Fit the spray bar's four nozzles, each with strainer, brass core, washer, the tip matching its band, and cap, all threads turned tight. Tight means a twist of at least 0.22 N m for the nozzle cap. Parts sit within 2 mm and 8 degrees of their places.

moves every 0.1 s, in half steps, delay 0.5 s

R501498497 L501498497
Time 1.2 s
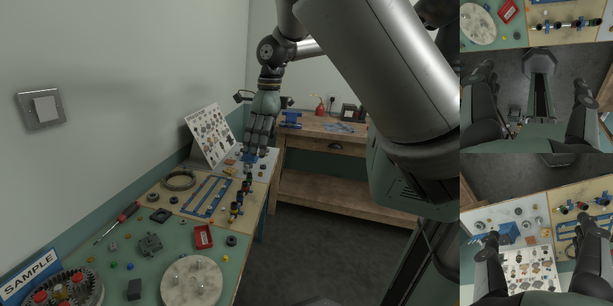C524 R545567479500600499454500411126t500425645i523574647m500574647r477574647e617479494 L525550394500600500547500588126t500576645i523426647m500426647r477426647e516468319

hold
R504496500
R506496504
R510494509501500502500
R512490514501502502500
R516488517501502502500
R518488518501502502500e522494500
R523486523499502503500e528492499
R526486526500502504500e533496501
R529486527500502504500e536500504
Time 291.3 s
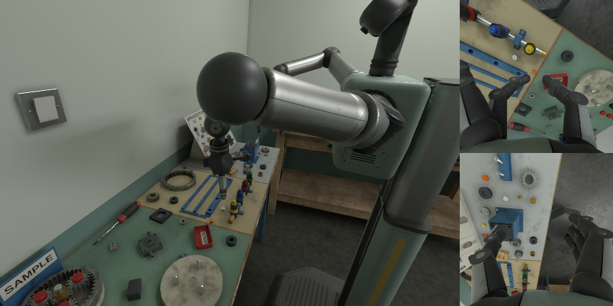C524 R559591536500600499599500486103t500438646i523558647m500559647r477559647e628495547 L493597398507600503506502400020t500519645i523398629m500482647r477398629e500506327

R485522448498460501500t500509500i500488500m500488500r500488500 L481492486
R484526450500460500500t500510500i500489500m500489500r500489500 L491494495499500503500
R487532453500462500500t500511500i500495500m500495500r500495500
R489540459500462500500t500510500i500496500m500495500r500496500
R491546467499460503500t500510500e461536501
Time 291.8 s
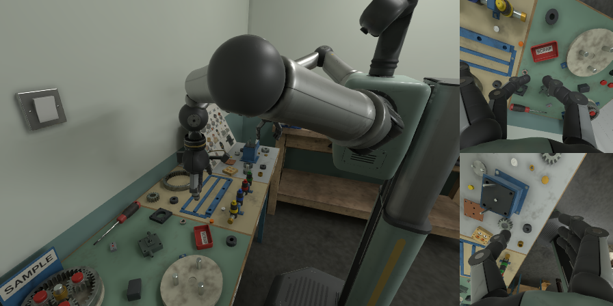C524 R553594520501600500598499521078t500447645i523542647m500543647r477543647e618494545 L475590387501600501493501400020t500519645i523398629m500482647r477398629e504501322

R494550474499462503500t500510500r500498500e464546502
R497550482500466500500t500502500i500498500m500498500r500497500
R498546486500468500500t500501500i500499500m500499500r500499500
R498540490500470500500t500502500
R500536494500474500500i500499499m500499499r500499499e484532502
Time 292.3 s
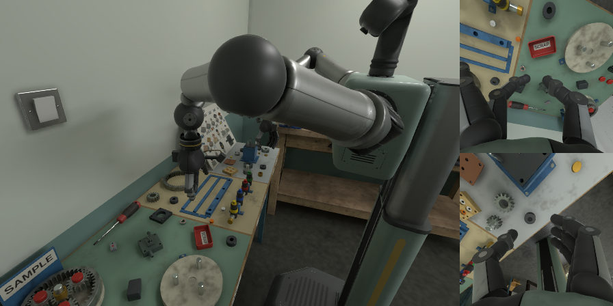C524 R549604508501600500583499556055t500459645i523531647m500532647r477532647e605496543 L473589386500600500493500400020t500519645i523398629m500482647r477398629e505501321

R501532497499478503500t500503499e494538507
R502524499499484503500t500503500i500501500m500501500r500501500e498528505
R503518501500488500500i500501500m500501500
R502512499500492500500
R502508499500494500500t500501500
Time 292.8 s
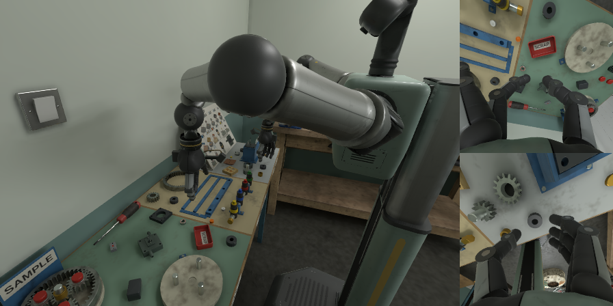C524 R548617504501600500561499579047t500465645i523530647m500530647r477529647e597505543 L473589386500600500493500400020t500519645i523398629m500482647r477398629e505501321

hold
hold
hold
hold
hold
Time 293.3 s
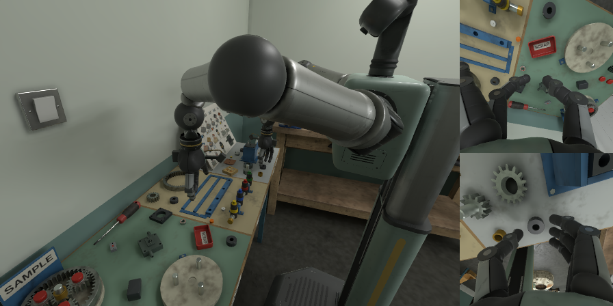C524 R548623504500600500551500586044t500468645i523530646m500530646r477530647e596511544 L473589386500600500493500400020t500519645i523398629m500482647r477398629e505501321

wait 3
R502502499
R503506497
R503508497
R501508497
R501508497
R502508499
R502508499
R502508499e499516503
